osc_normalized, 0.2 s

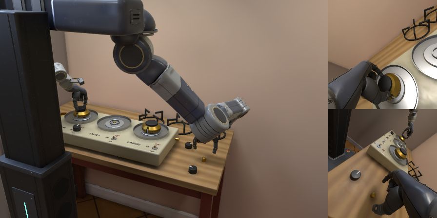R 415 -377 65, 1 0 -100, 0 100 0, 46, tips 15 5 125, 15 89 125, 6 44 74, -10 40 66, -22 39 59. L 446 292 137, 0 0 -100, -100 0 0, 28, tips 15 -17 124, 16 -75 125, 7 -45 62, -11 -43 56, -22 -42 51. Base. Camera -564 -544 637, 87 32 -37, 36 -93 3

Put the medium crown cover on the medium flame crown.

[0.000, 0.000, 0.000, 0.000, 0.000, 0.000, 0.03, 0.000, 0.000, 0.000, 0.000, 0.000, 0.000, 0.000, 0.000, 0.000, 0.000, 0.000, 0.000, 0.000, 0.000, 0.000, 0.001, -0.003, -0.040, 0.000, 0.000, 0.000, 0.73, 0.000, 0.000, 0.000, 0.000, 0.000, 0.000, 0.000, 0.000, 0.000, 0.000, 0.000, 0.000, 0.000, 0.000, 0.000, 0.000, 0.000, 0.000]
